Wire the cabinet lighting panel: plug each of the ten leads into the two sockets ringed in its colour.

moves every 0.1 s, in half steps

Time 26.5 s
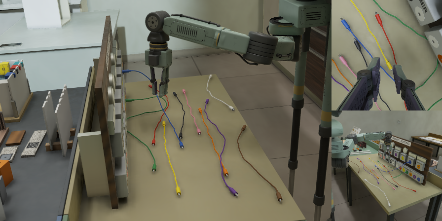C524 R482641611494599490410499544022e568599579

R550556409498442500500e562522467
R547556413500446500500e558520473
R547556417500452498500
R539552432498464498513
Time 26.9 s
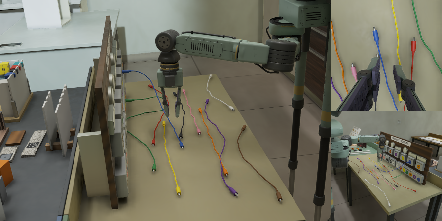C524 R494655589500599489400500499022e581604572

R528548449498480500500
R518542468500492500500
R510534485500498500500
R503522494
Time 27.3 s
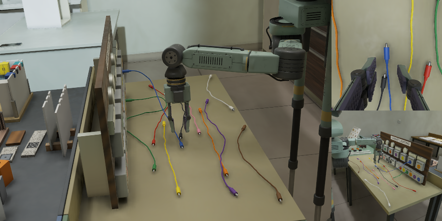C524 R499665582501599489401500489035e586609570

R500508498
hold
hold
R498516498500498500482
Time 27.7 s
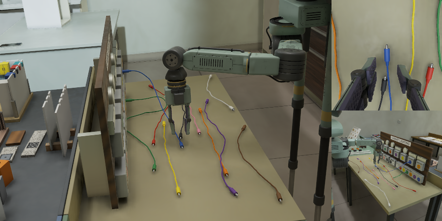C524 R499666581501599488401500489035e586610570

R499532496500496500500
R500538498500496500500e496512500
R500536500498496500500
R500528500
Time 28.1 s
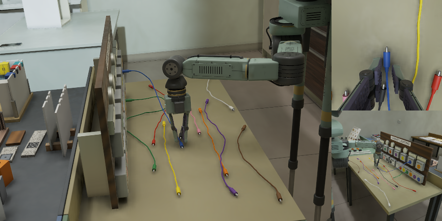C524 R499674581502599488401500486017e586613569

R500520500
R500510500
hold
R500500500500500500483
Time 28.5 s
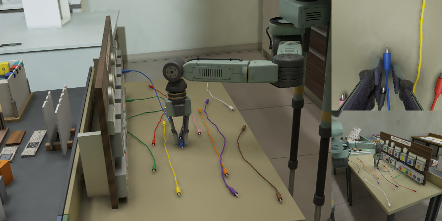C524 R499676581502599488401500486017e586614569

hold
hold
hold
hold
